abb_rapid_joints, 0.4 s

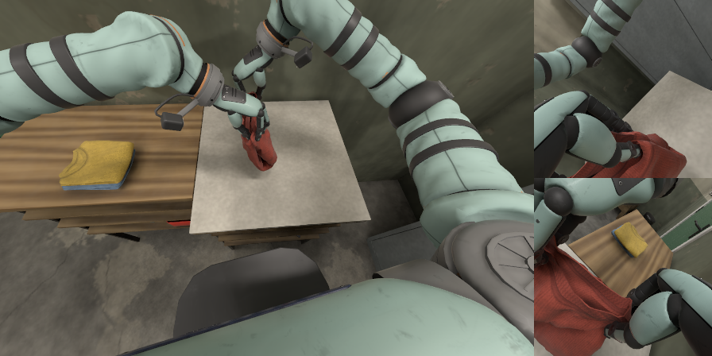R joints 78 47 -40 95 124 -101 10, 516 -84 193, -1 -7 -100, 15 99 -7, 1, tips 12 28 105, 17 42 105, 4 41 107. L joints 94 45 -66 107 125 -58 -6, 410 -69 191, -3 -17 -98, 15 97 -17, 2, tips 12 -30 105, 17 -45 106, 4 -46 105. Torso joints 204. Base. Head -14 52. Camera 154 -23 485, 45 -14 -88, -24 -97 4
T_ROB_R: MoveAbsJ [77.7,46.7,-39.6,94.7,124.4,-101.1,10.2], vmax, fine, tool0;
T_ROB_R: g_MoveTo 1.4;
T_ROB_R: Set_thumb [12.3,27.8,104.8];
T_ROB_R: Set_index [17.2,42.2,105.3];
T_ROB_R: Set_middle [3.9,41.3,106.6];
T_ROB_L: MoveAbsJ [93.6,44.7,-66.2,106.9,125.0,-58.4,-6.2], vmax, fine, tool0;
T_ROB_L: g_MoveTo 2.0;
T_ROB_L: Set_thumb [12.1,-30.4,104.8];
T_ROB_L: Set_index [17.3,-44.5,105.8];
T_ROB_L: Set_middle [4.2,-45.5,105.2];
Set_torso [203.7];
Set_base [0.0,0.0,0.0];
Set_head [-13.9,52.0];

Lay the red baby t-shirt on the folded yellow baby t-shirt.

T_ROB_R: MoveAbsJ [77.6,46.8,-39.6,94.7,124.5,-101.2,10.1], vmax, fine, tool0;
T_ROB_R: g_MoveTo 0.0;
T_ROB_R: Set_thumb [15.4,54.3,93.4];
T_ROB_R: Set_index [15.4,25.5,96.9];
T_ROB_R: Set_middle [4.3,30.8,100.1];
T_ROB_L: MoveAbsJ [93.6,44.6,-66.3,106.7,125.0,-58.4,-6.2], vmax, fine, tool0;
T_ROB_L: g_MoveTo 0.0;
T_ROB_L: Set_thumb [15.6,-56.4,92.7];
T_ROB_L: Set_index [16.1,-27.3,96.9];
T_ROB_L: Set_middle [4.2,-37.0,100.6];
Set_base [8.9,101.2,0.0];
Set_head [-13.9,51.9];
